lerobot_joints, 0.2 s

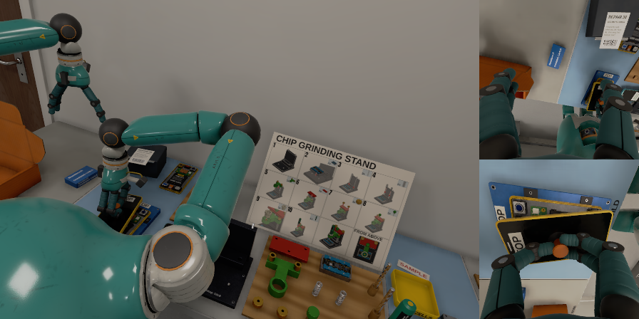R joints 137 43 -87 118 -69 76 101, 349 17 68, -8 1 -100, -100 1 8, 6, tips 0 -14 129, 12 9 131, -12 10 131. L joints 149 71 -92 88 -62 101 -42, 526 212 242, 0 0 -100, 0 -100 0, 126, tips 0 75 145, 12 -74 147, -12 -74 147. Torso joints 342. Base. Camera -237 -314 687, 84 4 -54, 14 -98 16
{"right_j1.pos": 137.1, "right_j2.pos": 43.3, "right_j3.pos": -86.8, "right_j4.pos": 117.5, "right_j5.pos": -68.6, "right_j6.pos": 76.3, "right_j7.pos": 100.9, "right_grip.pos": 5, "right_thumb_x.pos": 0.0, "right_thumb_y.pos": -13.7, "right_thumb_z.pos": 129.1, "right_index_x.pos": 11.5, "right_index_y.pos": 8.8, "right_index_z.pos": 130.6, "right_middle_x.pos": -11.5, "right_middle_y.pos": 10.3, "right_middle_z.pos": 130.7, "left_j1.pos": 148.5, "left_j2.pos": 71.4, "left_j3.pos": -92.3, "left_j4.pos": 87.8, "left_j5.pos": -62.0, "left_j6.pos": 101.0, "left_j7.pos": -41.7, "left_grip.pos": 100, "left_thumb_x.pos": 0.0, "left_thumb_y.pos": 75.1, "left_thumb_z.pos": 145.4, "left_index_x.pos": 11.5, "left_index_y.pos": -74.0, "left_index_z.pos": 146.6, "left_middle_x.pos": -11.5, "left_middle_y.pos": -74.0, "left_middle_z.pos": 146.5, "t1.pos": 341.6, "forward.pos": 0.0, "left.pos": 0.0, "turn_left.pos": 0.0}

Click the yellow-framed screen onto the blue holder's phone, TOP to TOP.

{"right_j1.pos": 136.8, "right_j2.pos": 46.2, "right_j3.pos": -88.3, "right_j4.pos": 120.6, "right_j5.pos": -69.7, "right_j6.pos": 74.3, "right_j7.pos": 109.5, "right_grip.pos": 0, "right_thumb_x.pos": 0.0, "right_thumb_y.pos": -6.7, "right_thumb_z.pos": 125.1, "right_index_x.pos": 11.5, "right_index_y.pos": 3.0, "right_index_z.pos": 127.4, "right_middle_x.pos": -11.5, "right_middle_y.pos": 3.4, "right_middle_z.pos": 126.8, "left_j1.pos": 148.5, "left_j2.pos": 71.4, "left_j3.pos": -92.3, "left_j4.pos": 87.8, "left_j5.pos": -62.1, "left_j6.pos": 101.1, "left_j7.pos": -41.7, "left_grip.pos": 100, "left_thumb_x.pos": 0.0, "left_thumb_y.pos": 75.1, "left_thumb_z.pos": 145.4, "left_index_x.pos": 11.5, "left_index_y.pos": -74.0, "left_index_z.pos": 146.6, "left_middle_x.pos": -11.5, "left_middle_y.pos": -74.0, "left_middle_z.pos": 146.5, "t1.pos": 341.6, "forward.pos": 0.0, "left.pos": 0.1, "turn_left.pos": 0.0}
